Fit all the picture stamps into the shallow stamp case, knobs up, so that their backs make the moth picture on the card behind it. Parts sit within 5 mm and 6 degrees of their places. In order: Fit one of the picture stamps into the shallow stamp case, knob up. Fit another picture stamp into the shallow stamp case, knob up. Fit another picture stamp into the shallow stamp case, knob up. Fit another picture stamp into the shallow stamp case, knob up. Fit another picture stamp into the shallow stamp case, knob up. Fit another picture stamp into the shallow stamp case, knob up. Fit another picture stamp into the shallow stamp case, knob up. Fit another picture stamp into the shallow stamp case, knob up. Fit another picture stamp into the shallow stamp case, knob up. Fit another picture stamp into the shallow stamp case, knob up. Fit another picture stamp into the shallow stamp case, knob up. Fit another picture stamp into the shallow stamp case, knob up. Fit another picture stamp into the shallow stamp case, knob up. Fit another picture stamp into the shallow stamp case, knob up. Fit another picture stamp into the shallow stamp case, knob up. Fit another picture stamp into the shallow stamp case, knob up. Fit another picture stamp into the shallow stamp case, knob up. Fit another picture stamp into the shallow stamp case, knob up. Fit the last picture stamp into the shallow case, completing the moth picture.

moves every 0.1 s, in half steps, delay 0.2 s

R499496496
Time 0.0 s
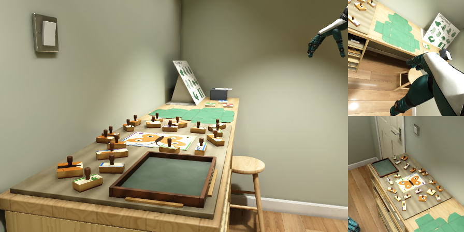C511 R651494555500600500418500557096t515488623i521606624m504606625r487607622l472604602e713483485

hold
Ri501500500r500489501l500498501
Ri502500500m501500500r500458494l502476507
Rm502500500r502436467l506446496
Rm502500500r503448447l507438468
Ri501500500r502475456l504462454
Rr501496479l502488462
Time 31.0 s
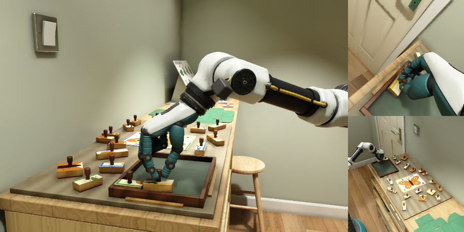C511 R494554386495600495401494491002t514538624i524556625m506554626r490543556l478542551e598523403

R502474498
R502478498t503511497m500498498
R502484500
hold
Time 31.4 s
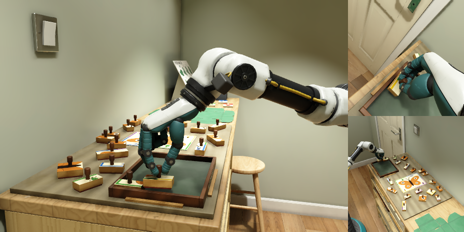C511 R494551386495600495401494491002t514538624i524556625m506554626r490543556l478542551e597523403

hold
hold
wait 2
R502502498504506497500
R501506496505512495500
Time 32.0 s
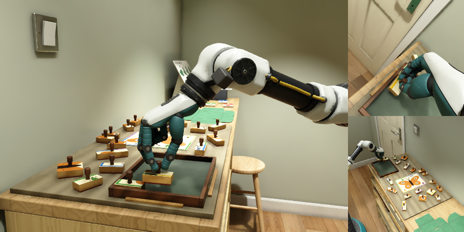C511 R494550386495600495401494491002t515538624i525557626m506554625r490543556l478542551e597523403

R501506496
R504506497
R502506500
R504506499
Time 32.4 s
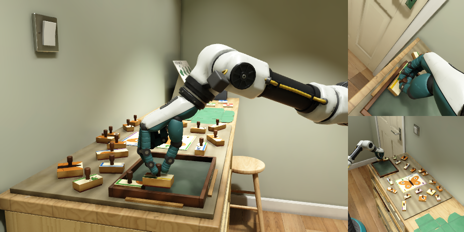C511 R494551385497600497400497497002t515538624i525557626m506554625r490543556l478542551e596522401

R502506500
R502506500
R500508498
R497508496
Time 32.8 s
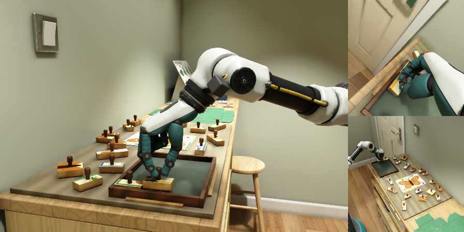C511 R494553386497600497400497496002t515538624i525557626m506554625r490543556l478542551e597522401

R497508494
R499506496
R502504498
hold
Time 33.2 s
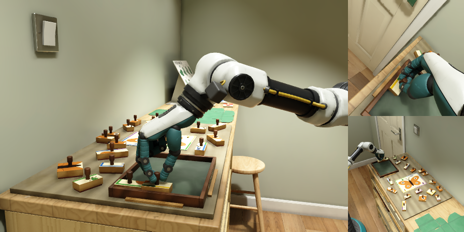C511 R493555385497600497400497496002t515538624i525557626m506554625r490543556l478542551e596522401

hold
R502498498
hold
Rt503507498i498493498m500499500
Rt501503499i499498499
Rt500499500i500501500m500501500
Rt500497500i500503500m500503500
Rt500495500i500505500m500506500
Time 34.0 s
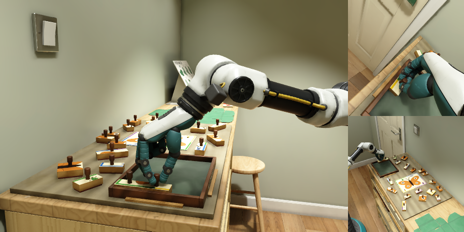C511 R493556385497600497400497497003t515538624i524557626m506554625r490543556l478542551e596522401

Rt500489500i501511500m500514500r500498504l501498502
Ri499509500m500513500l501498505
Rt500494500i499505500m500507500r500498507l500499504
Rr500500504l500499503
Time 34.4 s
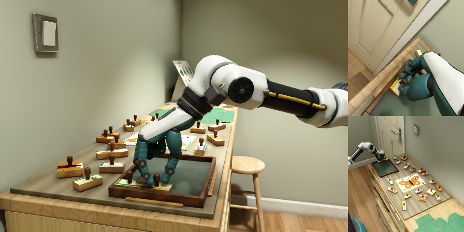C511 R493556385497600497400497496015t515532624i525563626m506561625r490543556l478541551e596522401

Rr500500502
R502494500m500499500r500500502l500500502
R502484500504500497500r500500502l500500502
R502472498507500495500r500500502
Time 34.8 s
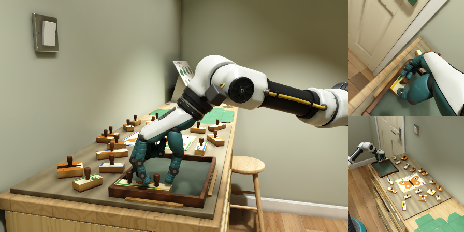C511 R493556385497600497400497496027t515526624i524568626m506568625r490541562l478539556e596522401

R501458496505500495500r500500502l501500502
R502456498
R502468500r500499501
Rr500499501
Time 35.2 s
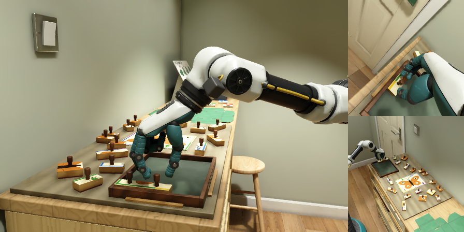C511 R493553385499600500400499496027t515526624i524568626m506567625r490541564l478539558e594520400

hold
hold
B499498502
B498493507
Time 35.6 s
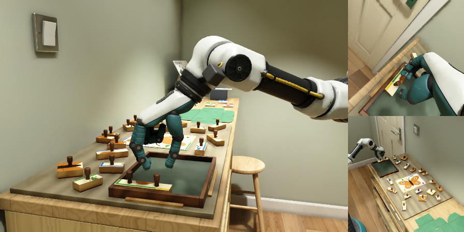C511 R493549385500600500400500496027t515526624i524568626m506567625r490540566l479539559e593520400

B496485515
B494476523
B492468531
B490462537
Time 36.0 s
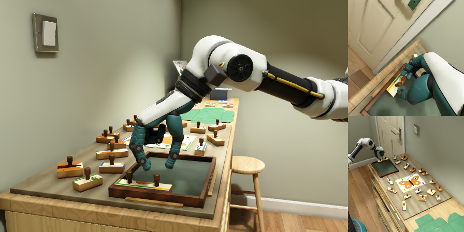C511 R493549384500600500400500494027t515526624i524568626m506567625r490540566l479539559e593520401

R501496504 B489457541
B489453544
R502496498 B489451547
B488453547
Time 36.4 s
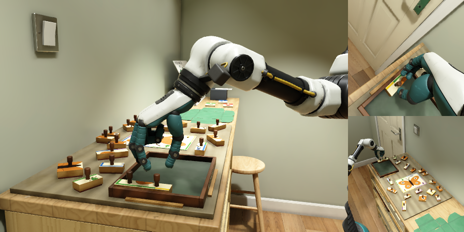C511 R493549384500600500401500485027t515526624i524568626m506567625r490540566l479539559e591520411

B488453546
B489456542
B491460538
B492467533
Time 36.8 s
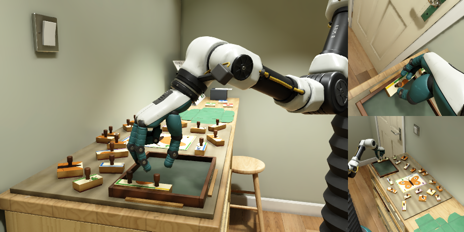C511 R493548384500600500405500470027t515526624i524568626m506567625r490540566l479539559e586520423

B493475525
B495482518
B498491509
hold
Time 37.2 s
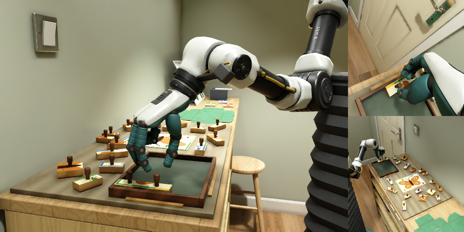C511 R493549384500600500407500462027t515526624i524568626m506567625r490540566l479539559e582519431

hold
R500498500
R496498509500498500500
R486496523500492500500
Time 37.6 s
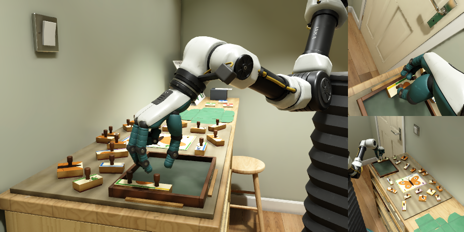C511 R493548382500600500408500461027t515526624i524568626m506567625r490540566l479539559e582519432

R473496540500486500500
R456496557500480500500
R442496572500474500500
R434496583500468500500
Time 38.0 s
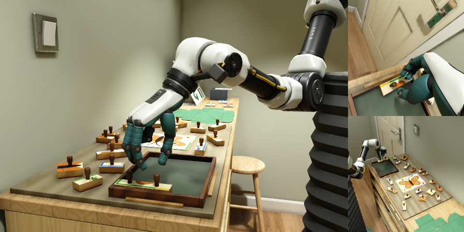C511 R489549388500600500411500455027t515526624i524568626m506567625r490540566l479539559e578520436

R429496590500466500500
R429498590500466500500
R434500583498470500500
R449506566498476500500
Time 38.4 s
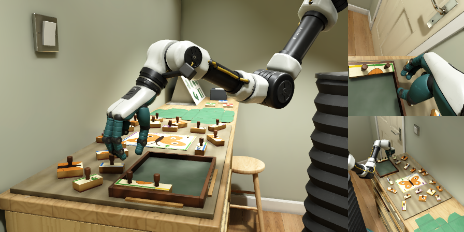C511 R477549402500600501420501440027t515526624i524568626m506567625r490540566l479539559e565519450

R464510547500482500500
R480510526500488502500
R494510511
hold
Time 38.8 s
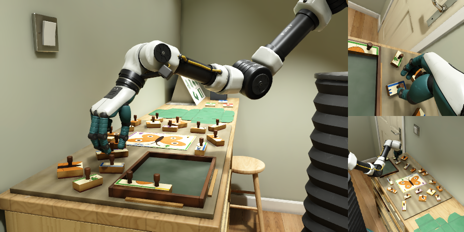C511 R466550416500600500432500426027t515526624i524568626m506567625r490540566l479539559e554514462

R502500502
hold
hold
hold
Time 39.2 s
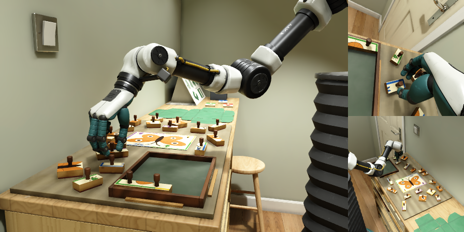C511 R464552417500600500434500425027t515526624i524568626m506567625r490540566l479539559e554513463

R504506499t500505500i500494500m500496500
R504516501
R504522501t500505500i500494500m500496500
R502516502t500505500i500494500m500496500
R502508500t500504500i500494500m500496500
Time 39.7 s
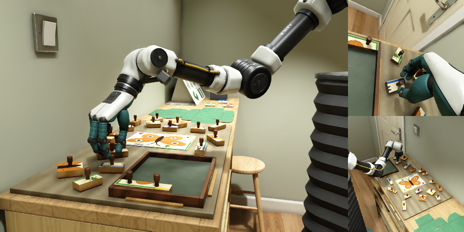C511 R464554418500600500434500425020t515529624i524564626m506565625r490540566l479539559e554513463

R504502499t500505500i500493499m500496500
Rt500505500i500493499m500495500
Rt500505500i500494500
Rt500501500i500498500m500495500
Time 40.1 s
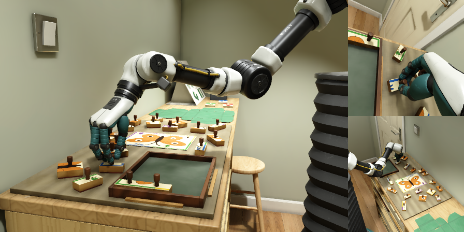C511 R464557418500600500434500425009t515534625i524557626m506560625r490540566l479539559e554514463

Rt500504498i499499499m500499499
Rt501509497i499498498m500497498r500501498l500500498
R502494500t502513495i499496498m500496497r500500497
R502484500i499496498l501500497
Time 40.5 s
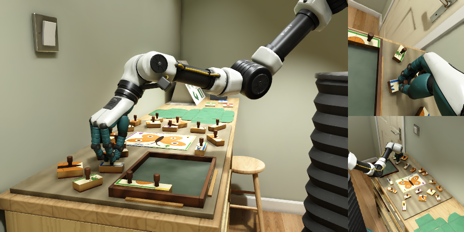C511 R464557418500600500434500425005t515536625i524553626m506557626r490540566l479539559e554514463

R502468500i498495498m500494497r500500497
R504450499t500509497r500500497l501501498
R504438501500504500500r500500497l500500498
R509438504500514500500r500500497l500500498
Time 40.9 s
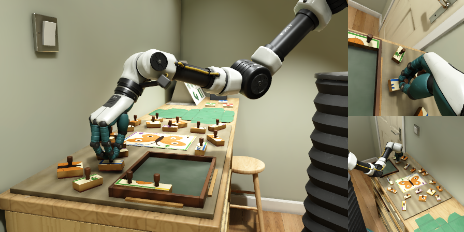C511 R464555418500600500434500425002t516539623i524553625m506559625r490540563l479539556e554514463

R514444508500526500500
R523464512500542500500r500501497l500501498
R529482515500558500500
R536494518500570500500
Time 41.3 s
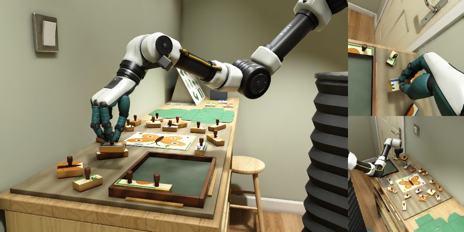C511 R465545418499600500430500429002t515539624i523553625m506558625r490540560l479540554e554514464

R538496517500576502500i499496499r500501498l500501498
R538496519502580502500
R538498521502582502500
R540498521500582502500m500493497r499502499
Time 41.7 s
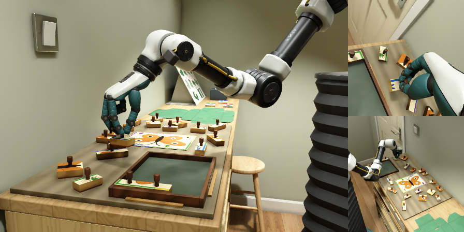C511 R471542422499600500405499469002t515539624i523553625m506558625r490541557l478541552e563521462

R540498521500582500500
R538496521500582500500
R538496519500582500500
R536498518502574502500
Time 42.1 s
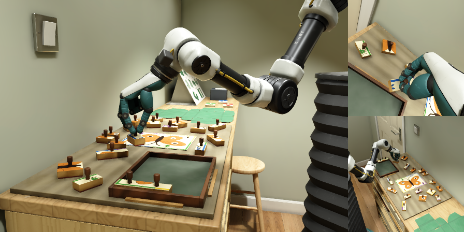C511 R478542426498600500403498523002t515538624i523553625m506558625r490543556l478541551e570524454

R533498516502568500500
R525502514500550500500
R518508509500536500500
R511522506500520500500
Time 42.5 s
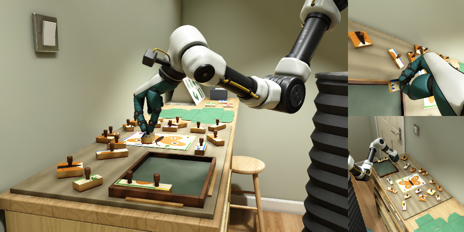C511 R485542430498600501427498568002t515538624i523553625m506558625r490543556l478541551e572522447

R506530501
R504532499
R502524500
R502512500
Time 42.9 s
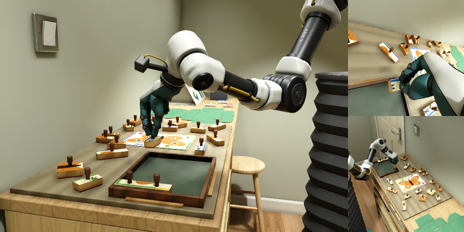C511 R487546432498600501439498580002t515538624i523553625m506558625r490543556l478541551e572522446

hold
hold
Rt500509498
hold
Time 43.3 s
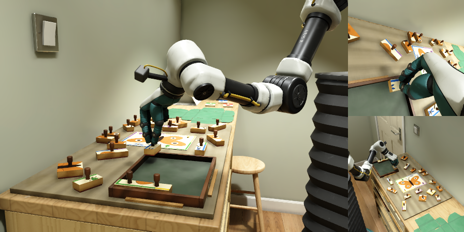C511 R487550432498600501439498579002t515538624i523553625m506558625r490543556l478541551e573522447

R502496500502498502500
R502496500503494506500
R502498498503492506500
R502500498503494506500
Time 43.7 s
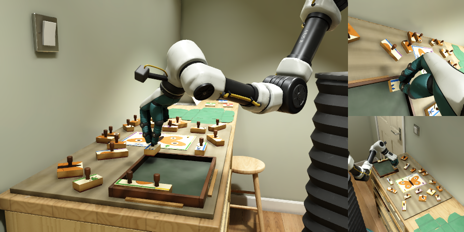C511 R487550432498600501439498579002t515538624i523552625m506558625r490543556l478541551e573523447

R502502500
R502504500
R502504500
R502506500
